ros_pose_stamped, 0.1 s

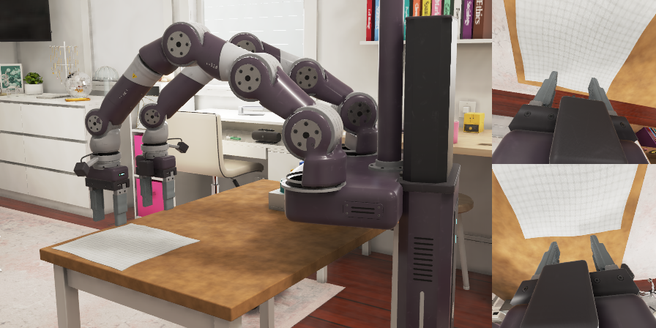R 520 42 77, -1 0 -100, 98 -21 -1, 62. L 555 203 80, 0 0 -100, -98 21 0, 62. Base. Camera -252 1342 465, 37 -91 -19, -93 -37 -2
right_pose: {position: {x: 0.5202, y: 0.0417, z: 0.0772}, orientation: {x: -0.779, y: -0.627, z: 0.006, w: 0.003}}
right_gripper: {position: 0.0615}
left_pose: {position: {x: 0.5552, y: 0.2029, z: 0.0797}, orientation: {x: 0.627, y: -0.779, z: 0.002, w: 0.001}}
left_gripper: {position: 0.0618}
base: {forward: 0.0000, left: 0.0000, turn_left: 0.000}

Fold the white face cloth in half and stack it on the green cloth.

right_pose: {position: {x: 0.5218, y: 0.0624, z: 0.0718}, orientation: {x: -0.788, y: -0.615, z: 0.004, w: 0.005}}
left_pose: {position: {x: 0.5623, y: 0.2225, z: 0.0753}, orientation: {x: 0.616, y: -0.788, z: 0.002, w: -0.004}}
base: {forward: -0.0002, left: 0.0000, turn_left: 0.000}
